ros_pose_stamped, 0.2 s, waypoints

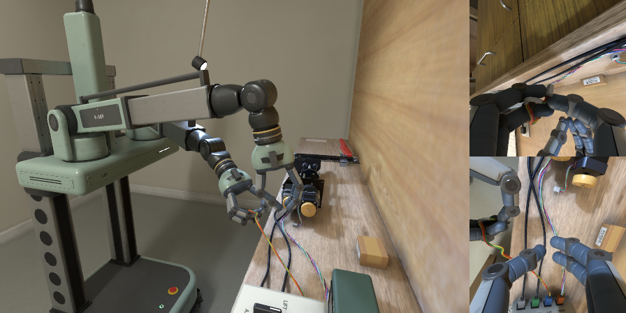R 749 -308 962, 24 4 -97, 94 25 24, 6, tips 0 -11 144, 12 11 146, -12 13 146. L 690 -293 909, 68 -50 -54, 68 71 19, 0, tips 0 9 129, 12 -9 131, -12 1 129. Camera 813 -854 1224, -30 92 -27, 95 31 0
right_pose: {position: {x: 0.7489, y: -0.3083, z: 0.9622}, orientation: {x: 0.604, y: 0.788, z: 0.089, w: 0.082}}
right_gripper: {position: 0.0059}
right_thumb: {thumb_x: 0.0000, thumb_y: -0.0107, thumb_z: 0.1445}
right_index: {index_x: 0.0115, index_y: 0.0113, index_z: 0.1459}
right_middle: {middle_x: -0.0115, middle_y: 0.0133, middle_z: 0.1461}
left_pose: {position: {x: 0.6900, y: -0.2931, z: 0.9086}, orientation: {x: 0.366, y: 0.797, z: -0.098, w: 0.471}}
left_gripper: {position: 0.0000}
left_thumb: {thumb_x: 0.0000, thumb_y: 0.0086, thumb_z: 0.1290}
left_index: {index_x: 0.0115, index_y: -0.0092, index_z: 0.1315}
left_middle: {middle_x: -0.0115, middle_y: 0.0006, middle_z: 0.1291}

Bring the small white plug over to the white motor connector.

right_pose: {position: {x: 0.7553, y: -0.2980, z: 0.9537}, orientation: {x: 0.667, y: 0.734, z: 0.109, w: 0.061}}
right_gripper: {position: 0.0082}
right_thumb: {thumb_x: 0.0000, thumb_y: -0.0135, thumb_z: 0.1455}
right_index: {index_x: 0.0115, index_y: 0.0123, index_z: 0.1470}
right_middle: {middle_x: -0.0115, middle_y: 0.0126, middle_z: 0.1470}
left_pose: {position: {x: 0.6826, y: -0.2916, z: 0.9033}, orientation: {x: 0.419, y: 0.759, z: -0.034, w: 0.496}}
left_thumb: {thumb_x: 0.0000, thumb_y: 0.0026, thumb_z: 0.1250}
left_index: {index_x: 0.0115, index_y: -0.0009, index_z: 0.1273}
left_middle: {middle_x: -0.0115, middle_y: 0.0032, middle_z: 0.1270}
